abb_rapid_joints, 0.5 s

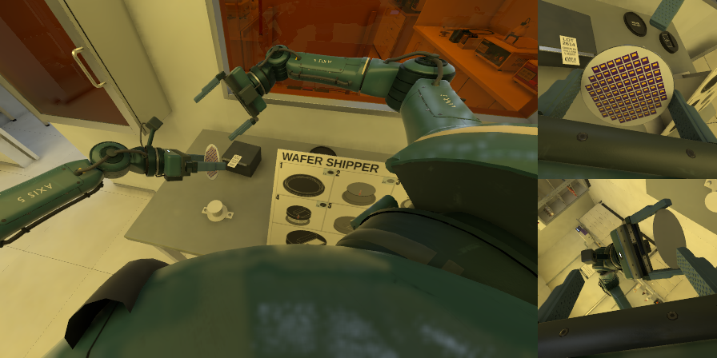R joints 86 57 -89 86 -31 62 -144, 513 -164 1145, 3 90 -44, -42 -39 -82, 110. L joints 76 23 -91 86 -54 34 -31, 476 -109 1049, -4 -88 -48, -90 -17 39, 99. Torso joints 485. Base. Head -34 51. Camera 93 -42 1408, 53 -35 -77, -56 -83 0
T_ROB_R: MoveAbsJ [86.3,57.1,-88.8,86.1,-30.8,61.6,-143.5], vmax, fine, tool0;
T_ROB_R: g_MoveTo 110.0;
T_ROB_L: MoveAbsJ [76.4,22.7,-91.2,85.5,-53.8,34.5,-31.0], vmax, fine, tool0;
T_ROB_L: g_MoveTo 99.1;
Set_torso [485.2];
Set_base [0.0,0.0,0.0];
Set_head [-33.8,50.5];

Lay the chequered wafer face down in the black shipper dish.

T_ROB_R: MoveAbsJ [69.3,61.5,-84.2,82.5,-8.3,65.8,-160.5], vmax, fine, tool0;
T_ROB_L: MoveAbsJ [54.0,14.8,-65.7,76.3,-36.6,38.9,-56.0], vmax, fine, tool0;
T_ROB_L: g_MoveTo 95.9;
Set_torso [486.1];
Set_base [-0.2,-0.1,0.0];
